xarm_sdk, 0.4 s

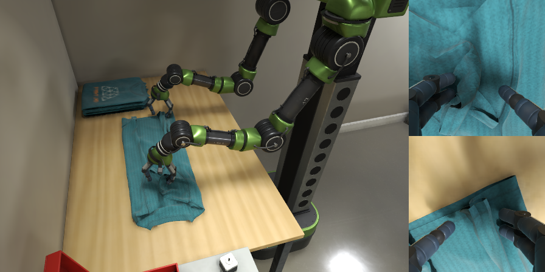R 603 -271 859, 7 0 -100, -93 36 -6, 56, tips 0 -37 146, 12 36 147, -12 36 146. L 684 182 870, 11 1 -99, 96 -25 10, 56, tips 0 37 145, 12 -36 147, -12 -36 147. Base. Camera 738 953 1716, -22 -74 -64, -96 28 1
right.set_servo_cartesian([603.3, -270.8, 858.7, -176.6, 1.6, -111.2])
right.set_gripper_position(378)
right.move_thumb(0.0, -37.2, 145.6)
right.move_index(11.5, 36.0, 146.7)
right.move_middle(-11.5, 36.0, 146.5)
left.set_servo_cartesian([684.3, 181.9, 870.2, 174.1, -2.2, 75.6])
left.set_gripper_position(376)
left.move_thumb(0.0, 37.1, 145.4)
left.move_index(11.5, -35.9, 146.8)
left.move_middle(-11.5, -35.8, 147.0)
base.move(0.0, 0.0, 0.0)

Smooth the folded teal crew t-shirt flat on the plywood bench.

right.set_servo_cartesian([629.7, -273.1, 858.8, -170.2, 5.1, -110.8])
right.move_thumb(0.0, -36.9, 145.5)
right.move_index(11.5, 36.2, 146.8)
right.move_middle(-11.5, 35.6, 146.4)
left.set_servo_cartesian([720.5, 176.6, 870.7, 169.5, -4.0, 75.9])
left.set_gripper_position(375)
left.move_thumb(0.0, 37.0, 145.4)
left.move_index(11.5, -35.8, 146.9)
left.move_middle(-11.5, -35.7, 147.1)
